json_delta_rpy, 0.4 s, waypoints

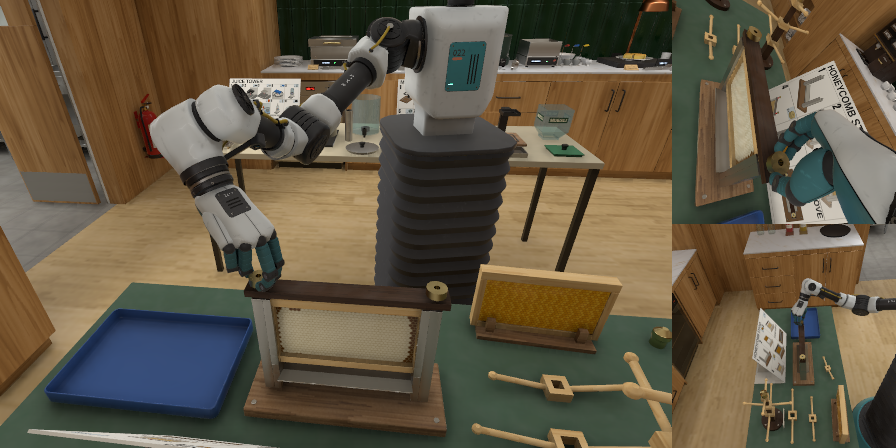R 552 -477 251, 2 -1 -100, 74 68 1, 22, tips 14 28 124, 24 66 125, 6 65 125, -10 43 56, -22 42 51. Base. Camera 1013 -397 599, -86 7 -50, 9 100 -2

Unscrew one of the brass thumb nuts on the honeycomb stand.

{"arm": {"position": {"x": -3.6, "y": 2.4, "z": 0.3}, "rotation": {"roll": 0.3, "pitch": 1.1, "yaw": -34.0}, "grip": 0.39, "thumb": {"thumb_x": 1.2, "thumb_y": -8.4, "thumb_z": 0.4}, "index": {"index_x": 0.1, "index_y": 7.5, "index_z": 0.1}, "middle": {"middle_x": 0.4, "middle_y": 8.9, "middle_z": 0.4}, "ring": {"ring_x": 0.0, "ring_y": -1.5, "ring_z": 2.0}, "little": {"little_x": 0.0, "little_y": -1.0, "little_z": 2.0}}}
